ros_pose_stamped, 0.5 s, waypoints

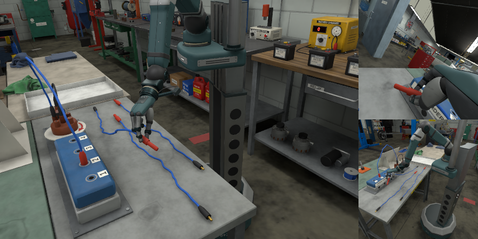R 392 540 979, 9 37 -92, 66 67 33, 4, tips 16 33 124, 16 59 125, 7 45 63. Base. Camera 415 1296 1414, -17 -88 -45, -98 21 -5
pose: {position: {x: 0.3922, y: 0.5399, z: 0.9795}, orientation: {x: -0.356, y: -0.914, z: -0.194, w: 0.028}}
gripper: {position: 0.0043}
thumb: {thumb_x: 0.0159, thumb_y: 0.0326, thumb_z: 0.1238}
index: {index_x: 0.0157, index_y: 0.0592, index_z: 0.1250}
middle: {middle_x: 0.0068, middle_y: 0.0445, middle_z: 0.0630}
base: {forward: 0.0000, left: 0.0000, turn_left: 0.000}

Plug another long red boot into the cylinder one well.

pose: {position: {x: 0.3852, y: 0.5502, z: 1.0332}, orientation: {x: -0.156, y: -0.964, z: -0.144, w: -0.163}}
gripper: {position: 0.0000}
thumb: {thumb_x: 0.0166, thumb_y: 0.0454, thumb_z: 0.1196}
index: {index_x: 0.0176, index_y: 0.0481, index_z: 0.1210}
middle: {middle_x: 0.0068, middle_y: 0.0445, middle_z: 0.0629}
